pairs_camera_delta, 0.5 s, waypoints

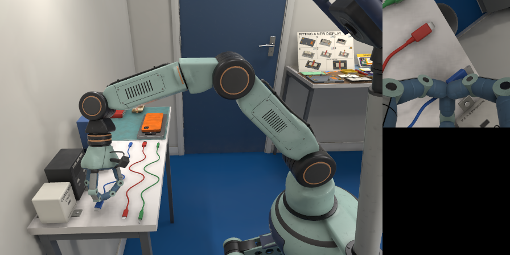R -240 194 665, 0 100 10, -88 4 -47, 0, tips 0 -6 134, 7 4 131, -7 6 134. Base. Camera 516, -2 -88 -47

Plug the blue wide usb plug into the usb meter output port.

position x=+25 y=-34 z=+14 rotation rx=-1.4 ry=+20.6 rz=+11.0 thumb thumb_x=+0 thumb_y=+13 thumb_z=-10 index index_x=-12 index_y=-7 index_z=-10 middle middle_x=+17 middle_y=-11 middle_z=-15 | base forward=+0 left=+0 turn_left=+0.0
